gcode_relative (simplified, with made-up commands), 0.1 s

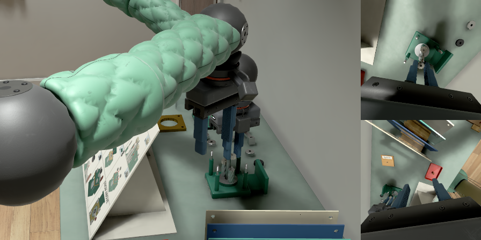R 789 -111 312, 0 0 -100, -77 -64 0, 58. L 879 183 109, 0 0 -100, 94 35 0, 17. Camera 646 -1041 845, 8 88 -46, 100 -7 2

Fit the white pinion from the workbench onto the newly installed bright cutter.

T2 G91 G1 X-0.1 Y0.9 Z-2.0 A0.0 B0.0 C0.0 S10.9
